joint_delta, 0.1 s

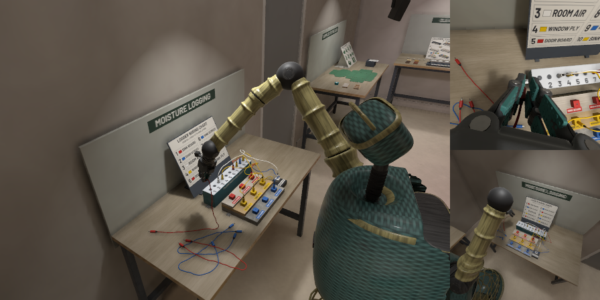R joints 144 22 14 109 105 39 94, 785 -313 258, 34 -24 -91, -61 -79 -1, 11. Torso joints 732. Base. Camera 228 808 1166, 31 -80 -52, -94 -33 -5

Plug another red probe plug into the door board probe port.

R496590518484624583402489 B500500500
